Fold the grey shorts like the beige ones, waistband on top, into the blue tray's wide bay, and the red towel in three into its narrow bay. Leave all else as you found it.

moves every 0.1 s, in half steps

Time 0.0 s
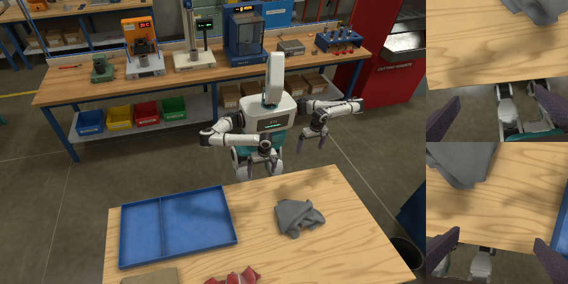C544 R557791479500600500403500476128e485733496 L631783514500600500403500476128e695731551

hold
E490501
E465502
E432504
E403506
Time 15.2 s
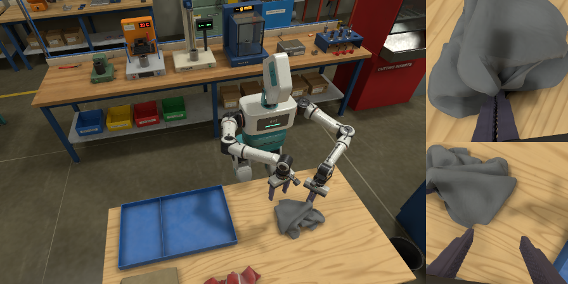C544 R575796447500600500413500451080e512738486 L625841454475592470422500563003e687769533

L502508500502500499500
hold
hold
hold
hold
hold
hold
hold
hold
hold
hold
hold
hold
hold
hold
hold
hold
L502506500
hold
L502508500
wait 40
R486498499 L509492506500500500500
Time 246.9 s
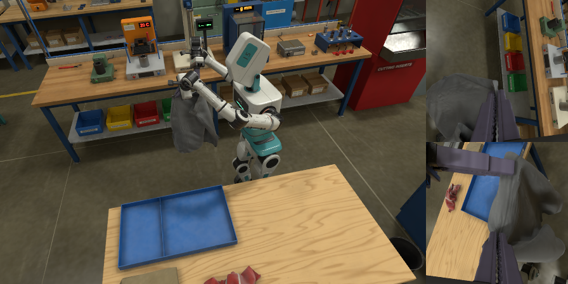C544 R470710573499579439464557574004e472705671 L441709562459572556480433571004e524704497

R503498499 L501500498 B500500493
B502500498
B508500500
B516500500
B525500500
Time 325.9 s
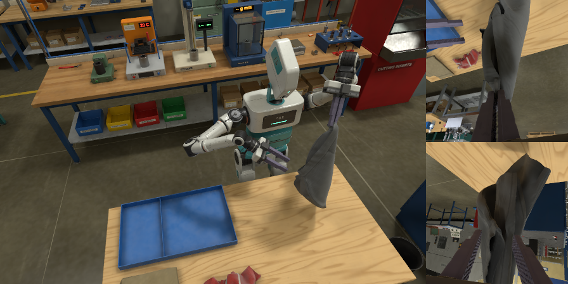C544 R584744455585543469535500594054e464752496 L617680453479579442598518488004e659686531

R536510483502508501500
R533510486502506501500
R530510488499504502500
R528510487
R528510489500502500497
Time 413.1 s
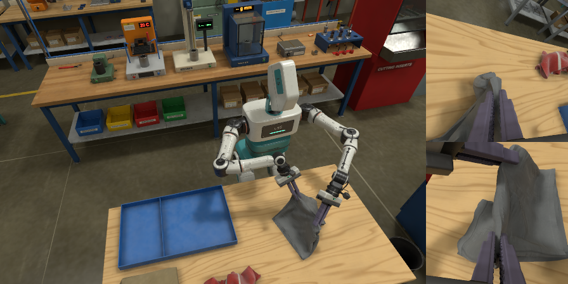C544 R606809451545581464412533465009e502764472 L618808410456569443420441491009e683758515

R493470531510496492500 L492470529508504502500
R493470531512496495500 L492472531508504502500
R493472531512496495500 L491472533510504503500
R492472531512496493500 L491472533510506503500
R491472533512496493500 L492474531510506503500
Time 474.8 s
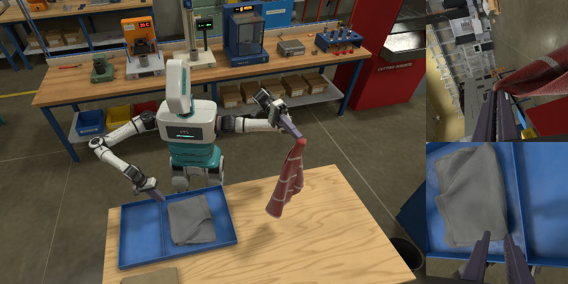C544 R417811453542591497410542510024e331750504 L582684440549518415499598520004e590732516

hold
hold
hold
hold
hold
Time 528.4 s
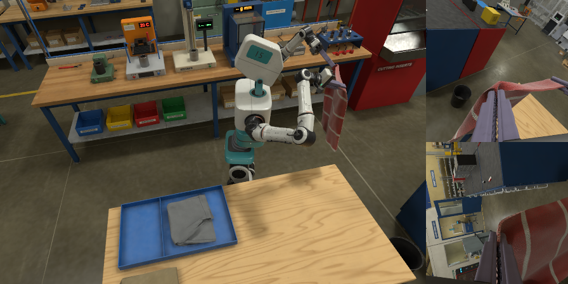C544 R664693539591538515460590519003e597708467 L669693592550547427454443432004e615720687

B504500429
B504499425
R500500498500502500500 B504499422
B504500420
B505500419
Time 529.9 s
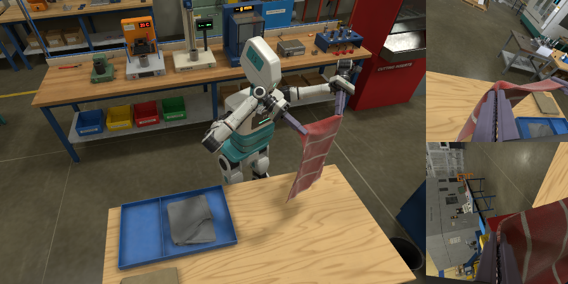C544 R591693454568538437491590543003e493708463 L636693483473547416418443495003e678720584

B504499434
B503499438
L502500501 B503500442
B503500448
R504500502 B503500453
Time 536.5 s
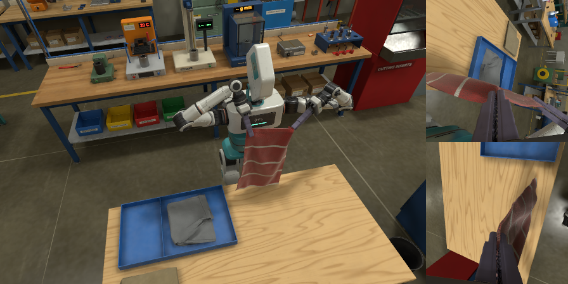C544 R541726489529590467486539591003e457700493 L595726501429556457462418457003e687736565

R497516516507498504500 L497516516507500504500
R499506506 L499506506
R500500502502500500500
R500500500
hold
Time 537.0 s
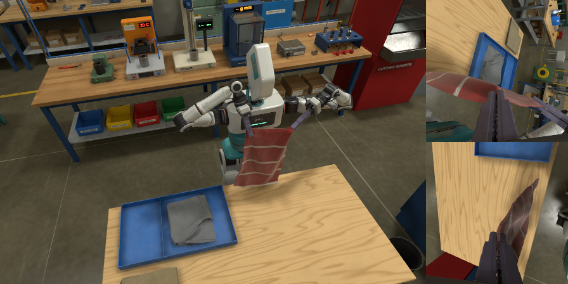C544 R540727491529591469485537592003e457701493 L595727502428556458463419455003e688737568

hold
hold
hold
E500507
E500527
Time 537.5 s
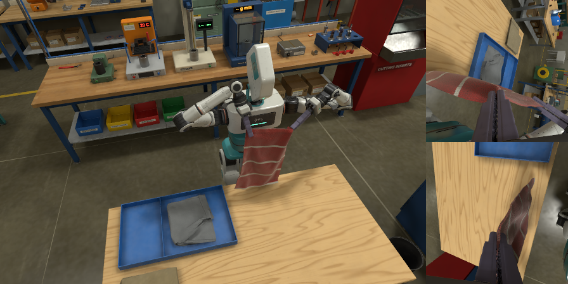C544 R540727491529591469485537592003e457701493 L595727502428556458463419455003e688737568

E500552
E500566
E500559
hold
hold
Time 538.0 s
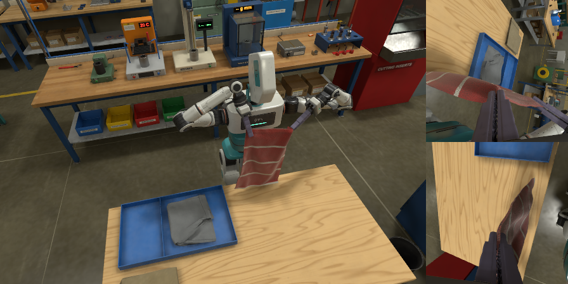C544 R540727491529591469485537592003e457701493 L595727502428556458463419455003e688737568

hold
hold
hold
hold
hold
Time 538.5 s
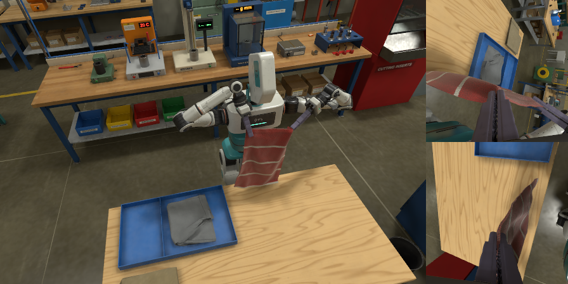C544 R540727491529591469485537592003e457701493 L595727502428556458463419455003e688737568

hold
hold
hold
hold
hold
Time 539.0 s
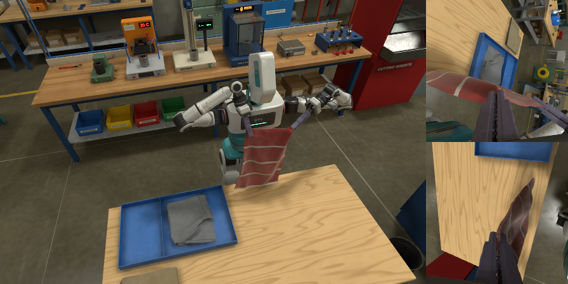C544 R540727491529591469485537592003e457701493 L595727502428556458463419455003e688737568

hold
hold
R500498500 L500482500
R502496500 L500464500
R502496498 L498460498e496482472
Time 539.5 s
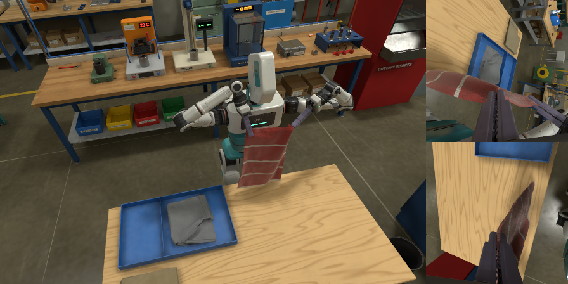C544 R541726491529591469485537592003e458700493 L595722502428556458463419455003e687736565

L498468498
R500498498 L498476498
R501500496502500502500 L499482496
R501502494 L501492494
R504502491500500502500 L502500490500500498500
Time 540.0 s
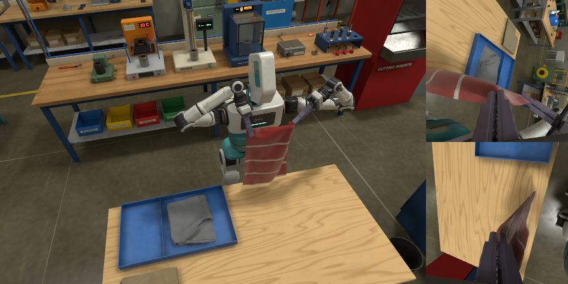C544 R541726490528591469484536592003e458700492 L595717501428556458463419455003e686733560

R504506480500500502500 L504508480501502496500
R504512470499500504500 L506512471
R507518465499500504500 L508516463498502498500
R510518461499502504500 L508518463499502496500
R508518463499502504500 L508520463499500496500
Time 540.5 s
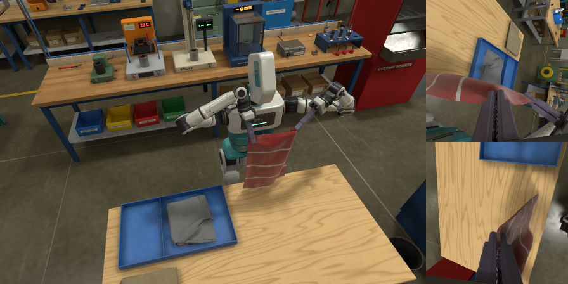C544 R543730481524592468484536592003e461702490 L597721492430559460459420456003e685734555

R507518465501500504500 L508520463499500496500
R507518467503500505500 L507520465499502494500
R507520465503500505500 L507520465499502494500
R507522465503500505500 L508524463499502494500
R507524465501500504500e508508491 L510524463501502494500
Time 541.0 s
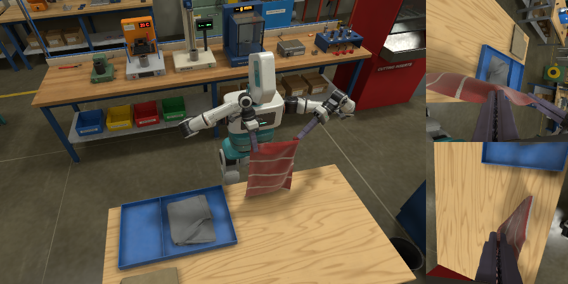C544 R545736471520593470483533593003e464705486 L599727482432562461454422457003e684735550

R507524467501500504500e508506493 L508526463501502494500
R507524467503500505500 L508526463499502494500
R507526467 L507526465500502492500
R507528465502500502500 L507526465500500490500
R507528467501500504500 L507528465500500492500e492496482
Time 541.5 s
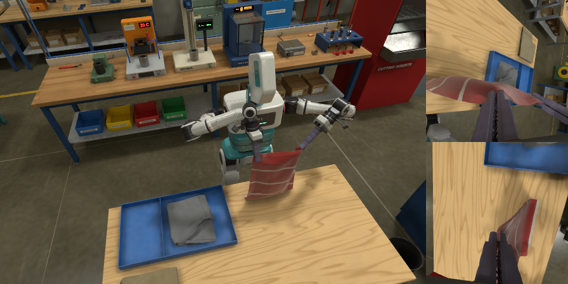C544 R547743462517595472481531593003e466709483 L601735472436567463448426457003e682736543

R507528467503500505500 L507528465500500492500e493498484
R507528465 L509528465500502492500e492500482
R505528464502500502500 L507530465500502490500
R505532466502500502500 L507532465500500490500
R507530467502502502500 L507530465500500492500
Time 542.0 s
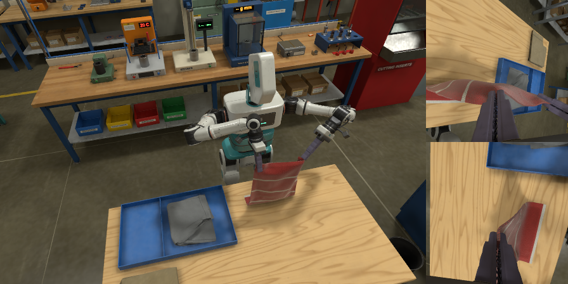C544 R549751452514596474481528594003e469713480 L603743463441572464441431458003e679736538

R507532467501500504500 L507532465500502492500
R507534467501500504500 L507534465500502492500
R507534465502500502500 L507536465502500490500
R507534465503500503500 L507536465502500490500
R507536467 L507536465500502492500
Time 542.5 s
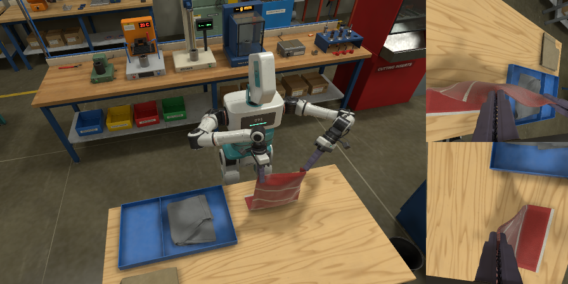C544 R551761443511597476480526595003e474717477 L605753453447577466435437458003e676738532

R506534471502500502500 L509534469500502492500
R504522480 L504520480
L501506494
hold
hold
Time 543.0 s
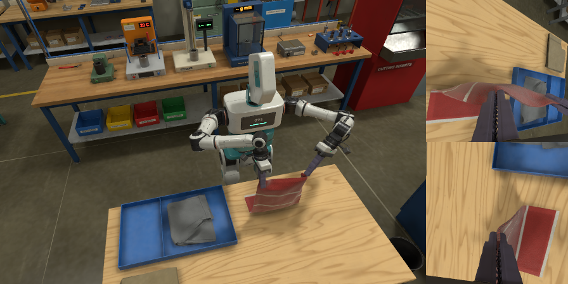C544 R552765439510597476480526595003e475719476 L606756450449579466433438459003e674739529

hold
hold
hold
hold
L500500500
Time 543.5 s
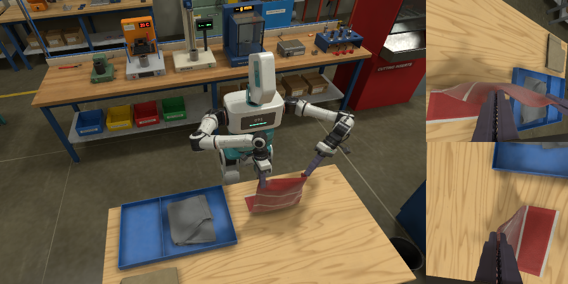C544 R552765439510597476480526595003e475719476 L606756450449579466433438459003e674739529

E500499
E500488
E500472
E500463
E500470
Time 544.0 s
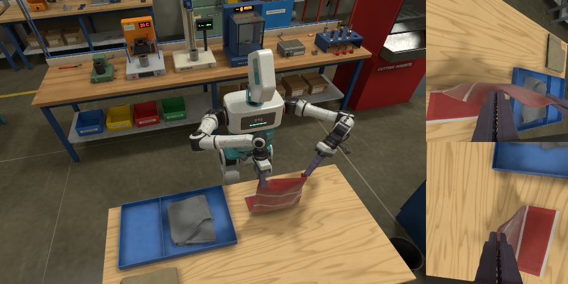C544 R552765439510597476480526595003e475719476 L606756450449579466433438459003e674739529

hold
hold
hold
hold
hold
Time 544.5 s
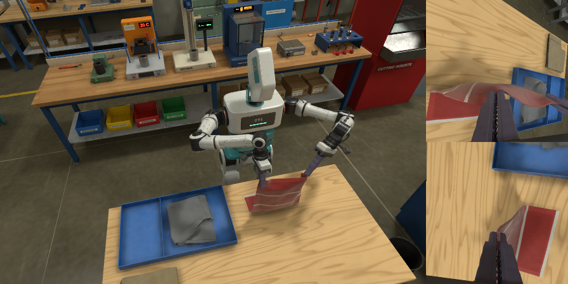C544 R552765439510597476480526595003e475719476 L606756450449579466433438459003e674739529

hold
hold
hold
hold
hold
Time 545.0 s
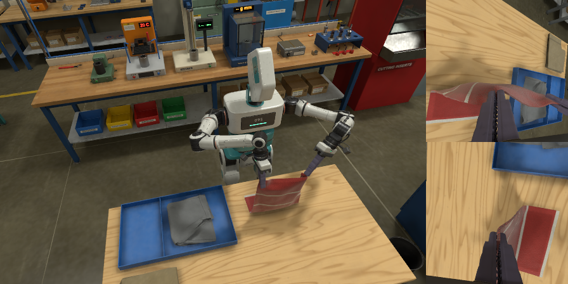C544 R552765439510597476480525595003e475719476 L606756450449579466433438459003e674739529

hold
hold
hold
hold
hold
hold
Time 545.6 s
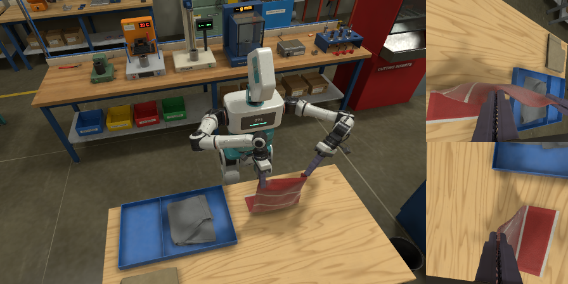C544 R552765439510597476480525595003e475719476 L606756450449579466433438459003e674739529

R501512488 L503512486497500493500
R503526476498500500500 L505526475496502489500
R502532470 L507532469496502489500
R502532472498500500500 L509532469494500489500
R502530472496500499500 L508532471495500487500
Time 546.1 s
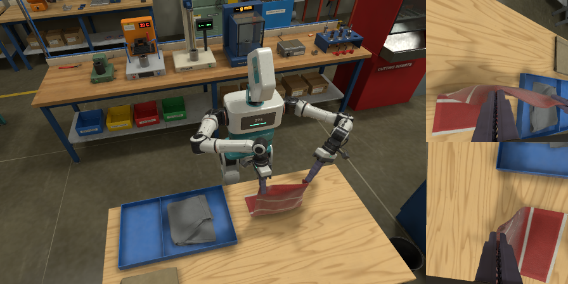C544 R552771434510596475480527594003e476723475 L607763443455582464428443461003e672740526

R504530472 L506532471495502487500
R502530470498500500500 L507530469494502489500
R504530472498500500500 L507532469494500489500
R504530472496500499500 L508532471494500489500
R504530472497500497500 L506530471495502487500e488496487
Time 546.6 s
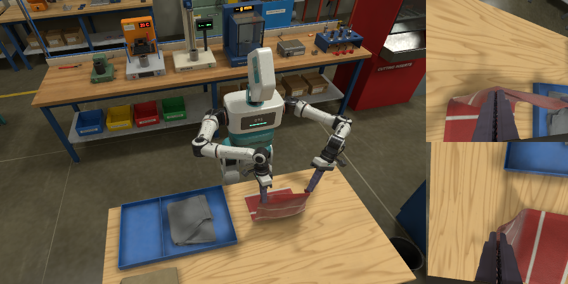C544 R553779426511595472481530594003e477727473 L609771435464584460421450465003e669741522

R504530470497500497500e503510497 L509530469495502487500
R504530470 L506530471494500489500
R504530472498500500500 L506532471494500489500
R504532470496500499500 L508532471497502487500
R504530470496500499500 L506530471497502487500
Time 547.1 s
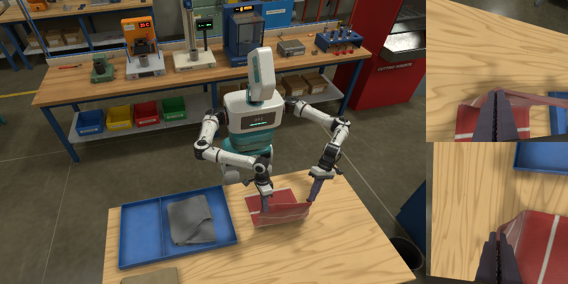C544 R554787418512595470481532593003e479731472 L611780427474586457415458468003e666741518

R504530470496500499500 L508530471497500487500
R504530470495500497500 L508530471497500487500
R506530471495500497500 L508532471497502485500
R504530470495500497500 L506532471497502485500
R506530471495500497500 L506530471497500485500
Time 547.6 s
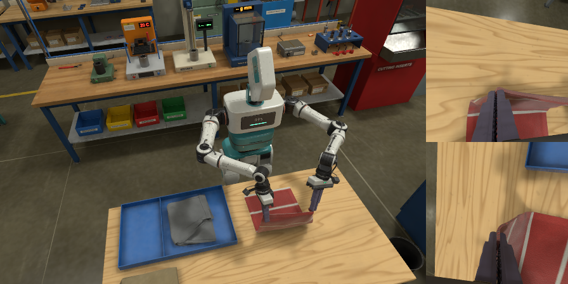C544 R556796410514593466482536591003e482736471 L613789419484588455410469470003e660743513

R506530471495500497500 L508530473499500485500
R507530469495500497500 L506530473499502485500
R507532469495500497500 L508532471499502485500
R505530468492500498500 L508532471497502485500
R507530469492500498500 L506530471497500485500
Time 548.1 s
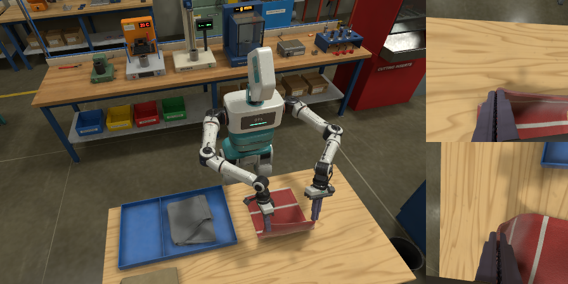C544 R557805401516591462483541590003e485741471 L615797411496589454406481472003e653745508

R507530469495500497500 L506530473497500485500
R507530469495500497500 L506530473499502485500
R506528471495500497500 L508530473499502487500
R504516482 L506518483498500491500
R501506494496500499500
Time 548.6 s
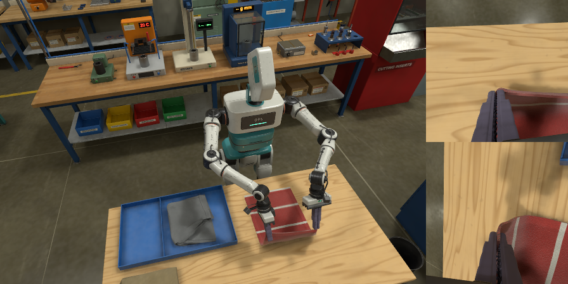C544 R559812394518589459484544588003e489746470 L616805404505588454404491473003e645747504

hold
hold
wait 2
R500498500
hold
hold
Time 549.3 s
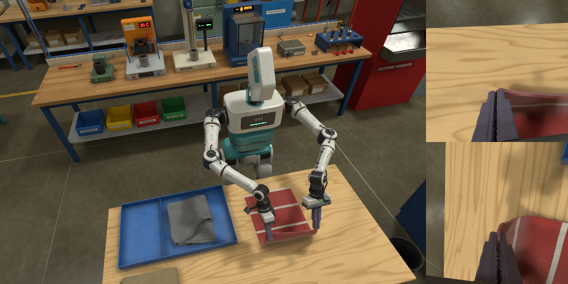C544 R559812394518589457484545588003e489746470 L617805404506588453404492473003e645747504

hold
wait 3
R498504512498500498500 L497506514505500495500
R495508522497500495500 L494512527510502492500
R494512527497498495500 L491512533512502490500
R494512527497498495500 L493514531512502490500
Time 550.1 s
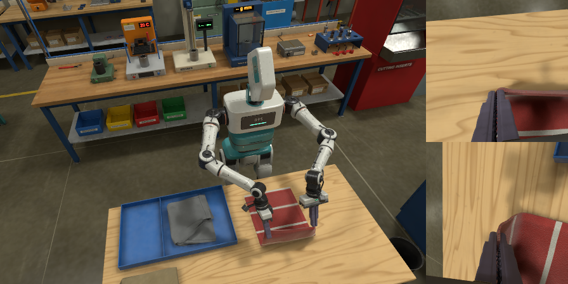C544 R558814399521587456484548587003e484746471 L615807410511591459404499473003e644746503

R495512525497500495500 L493516531512502490500
R495512525497500495500 L495516532513500488500
R495514525 L493516531513500488500e485494493
R495514525499498496500 L491516531512502490500e487494493
R497512524497498495500 L493516531512502490500e487498493
